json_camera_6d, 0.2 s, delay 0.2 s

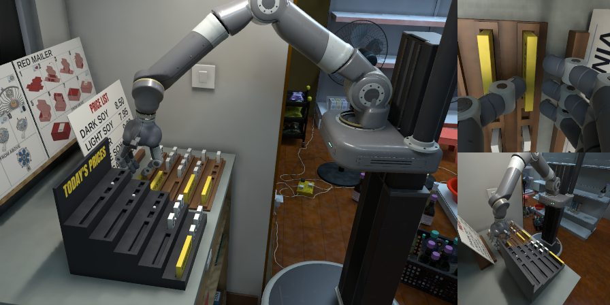R -285 53 1197, -21 85 47, -97 -26 3, 17, tips 0 -21 176, 30 19 178, 0 19 178, -30 19 178. Base. Camera 1541, 4 -89 -46
{"arm": {"position": [-0.285, 0.053, 1.197], "rotation": [-0.144, 0.453, -0.880, -0.967, -0.255, 0.027], "gripper": 0.017, "thumb": [0.000, -0.021, 0.176], "index": [0.030, 0.019, 0.178], "middle": [0.000, 0.019, 0.178], "ring": [-0.030, 0.019, 0.178]}, "base": [0.000, 0.000, 0.000]}

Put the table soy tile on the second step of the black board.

{"arm": {"position": [-0.285, 0.065, 1.203], "rotation": [-0.144, 0.449, -0.882, -0.967, -0.255, 0.027], "gripper": 0.017, "thumb": [0.000, -0.020, 0.176], "index": [0.030, 0.019, 0.178], "middle": [0.000, 0.019, 0.178], "ring": [-0.030, 0.019, 0.178]}, "base": [0.000, 0.000, 0.000]}
